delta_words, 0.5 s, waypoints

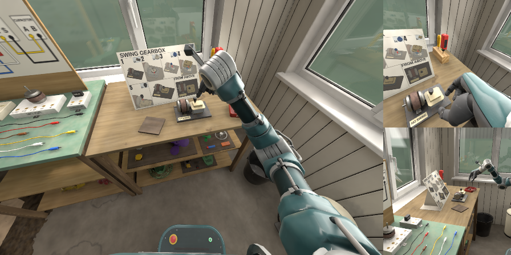R 42 326 470, -38 88 28, 59 0 81, 16, tips 15 25 124, 15 69 126, 7 44 74, -10 40 66, -22 39 60. Base. Camera 1273, 0 76 65, 100 0 0

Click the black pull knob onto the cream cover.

done
